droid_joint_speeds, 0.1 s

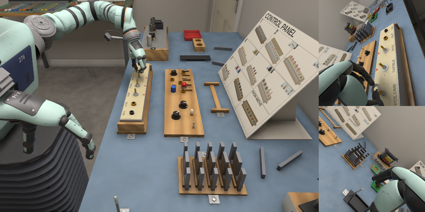R joints 57 139 -26 134 131 -58 52, 397 -330 196, -1 0 -100, 100 0 -1, 81, tips 13 -10 103, 18 89 104, 3 90 105. L joints 71 85 -46 126 109 -66 27, 471 187 67, 1 0 -100, -62 79 -1, 7, tips 15 -25 91, 16 -51 92, 5 -38 55. Torso joints 153. Base. Camera 563 -573 457, -2 81 -59, 100 1 -1

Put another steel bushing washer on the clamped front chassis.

[0.02, 0.01, -0.01, 0.01, 0.01, 0.00, -0.01, 0.00, 0.000, 0.000, 0.000, 0.000, 0.000, 0.000, 0.000, 0.000, 0.000, 0.01, 0.01, 0.00, 0.03, -0.01, -0.01, 0.04, 1.00, 0.000, 0.000, 0.000, 0.000, 0.000, 0.000, 0.000, 0.000, 0.000, 0.000, 0.000, 0.000, 0.00]
